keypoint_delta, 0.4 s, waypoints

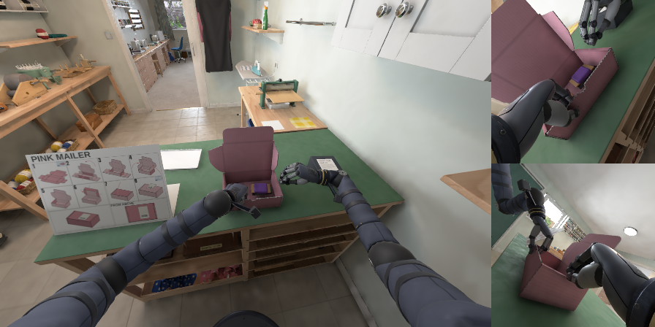R 157 514 461, -80 59 12, -59 -81 6, 0, tips 15 41 124, 21 51 126, 4 50 125, -13 51 122, -28 53 109. L -14 554 379, 6 99 15, -34 16 -93, 0, tips 16 -42 123, 21 -57 126, 4 -51 125, -11 -44 119, -27 -50 108. Base. Head -3 42. Camera 605, 0 67 74, 100 0 0

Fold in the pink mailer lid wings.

R494522500500500500500500500t501504499i500494498m500499499r500496500l500497500 L500502501500500498500500498t496471484i498525488m500501500r501503498l500500500 B500500500
